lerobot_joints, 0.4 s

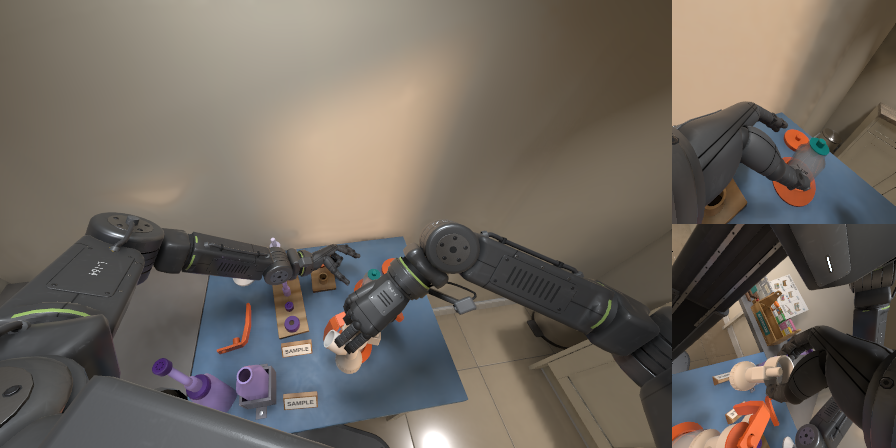R joints 59 34 -74 121 109 -68 -72, 281 20 283, -9 31 -95, -80 55 26, 36, tips 12 15 104, 20 63 105, 5 64 105, -9 35 47, -18 35 42. L joints 61 42 -113 85 73 19 66, 505 70 113, -7 -87 -49, -100 9 -1, 73, tips 13 4 105, 20 -79 107, 5 -83 105, -9 -33 56, -18 -33 50. Torso joints 919. Base. Camera 131 19 726, 63 16 -76, 24 -97 0
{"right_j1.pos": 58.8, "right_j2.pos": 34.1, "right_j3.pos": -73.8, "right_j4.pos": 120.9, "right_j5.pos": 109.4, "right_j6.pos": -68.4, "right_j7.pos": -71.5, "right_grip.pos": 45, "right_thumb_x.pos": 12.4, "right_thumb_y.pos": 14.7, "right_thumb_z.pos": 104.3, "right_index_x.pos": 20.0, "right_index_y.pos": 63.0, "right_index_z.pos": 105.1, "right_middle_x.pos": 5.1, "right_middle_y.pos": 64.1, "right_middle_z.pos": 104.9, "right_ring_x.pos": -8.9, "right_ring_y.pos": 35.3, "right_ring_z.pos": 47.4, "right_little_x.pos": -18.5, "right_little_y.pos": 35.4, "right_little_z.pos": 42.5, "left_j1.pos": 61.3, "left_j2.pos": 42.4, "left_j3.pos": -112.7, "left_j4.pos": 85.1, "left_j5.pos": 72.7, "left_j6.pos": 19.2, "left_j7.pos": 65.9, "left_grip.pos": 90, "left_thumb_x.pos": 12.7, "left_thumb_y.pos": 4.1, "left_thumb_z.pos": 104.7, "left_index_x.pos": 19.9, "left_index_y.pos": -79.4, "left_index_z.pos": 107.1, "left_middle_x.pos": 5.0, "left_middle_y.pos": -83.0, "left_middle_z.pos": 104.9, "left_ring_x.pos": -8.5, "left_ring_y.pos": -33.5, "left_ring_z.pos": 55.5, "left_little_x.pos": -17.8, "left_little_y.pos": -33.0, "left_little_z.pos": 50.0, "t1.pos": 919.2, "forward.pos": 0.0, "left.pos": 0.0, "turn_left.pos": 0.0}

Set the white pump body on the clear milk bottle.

{"right_j1.pos": 63.5, "right_j2.pos": 35.0, "right_j3.pos": -65.5, "right_j4.pos": 115.0, "right_j5.pos": 112.1, "right_j6.pos": -64.3, "right_j7.pos": -66.6, "right_grip.pos": 26, "right_thumb_x.pos": 13.8, "right_thumb_y.pos": 35.5, "right_thumb_z.pos": 99.3, "right_index_x.pos": 18.7, "right_index_y.pos": 51.7, "right_index_z.pos": 103.0, "right_middle_x.pos": 4.9, "right_middle_y.pos": 53.4, "right_middle_z.pos": 102.0, "right_ring_x.pos": -9.1, "right_ring_y.pos": 35.5, "right_ring_z.pos": 47.5, "right_little_x.pos": -18.2, "right_little_y.pos": 35.4, "right_little_z.pos": 42.3, "left_j1.pos": 61.8, "left_j2.pos": 39.7, "left_j3.pos": -114.6, "left_j4.pos": 81.6, "left_j5.pos": 71.0, "left_j6.pos": 20.1, "left_j7.pos": 68.9, "left_grip.pos": 90, "left_thumb_x.pos": 12.7, "left_thumb_y.pos": 4.2, "left_thumb_z.pos": 105.0, "left_index_x.pos": 20.4, "left_index_y.pos": -83.1, "left_index_z.pos": 106.2, "left_middle_x.pos": 5.0, "left_middle_y.pos": -82.8, "left_middle_z.pos": 104.9, "left_ring_x.pos": -8.6, "left_ring_y.pos": -34.3, "left_ring_z.pos": 54.8, "left_little_x.pos": -17.9, "left_little_y.pos": -33.1, "left_little_z.pos": 49.8, "t1.pos": 918.9, "forward.pos": 0.0, "left.pos": 0.0, "turn_left.pos": 0.0}
